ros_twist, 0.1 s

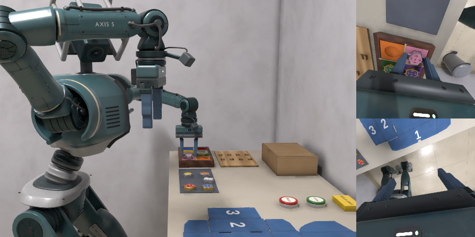R 306 -326 1114, 0 0 -100, 0 -100 0, 110. L 325 360 851, -1 0 -100, -99 -13 1, 44. Base. Camera 463 -1136 1246, -12 98 -16, 99 12 -1

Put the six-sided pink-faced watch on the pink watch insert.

right_twist: {linear: {x: 0.000, y: 0.000, z: 0.000}, angular: {x: 0.00, y: 0.00, z: 0.00}}
right_gripper: {position: 0.110}
left_twist: {linear: {x: -0.001, y: 0.002, z: -0.024}, angular: {x: 0.00, y: 0.00, z: 0.04}}
left_gripper: {position: 0.042}
cmd_vel: {linear: {x: 0.000, y: 0.000}, angular: {z: 0.00}}
